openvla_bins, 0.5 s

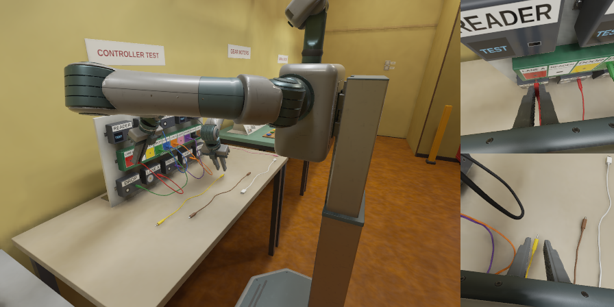R -46 75 1247, 18 65 74, 93 12 -33, 27. L -382 27 970, -44 72 53, 48 -31 82, 10. Base. Camera 564, 1 -94 -35

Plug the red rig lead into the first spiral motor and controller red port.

128 128 128 128 128 128 54 121 126 131 127 128 129 1 128 128 128
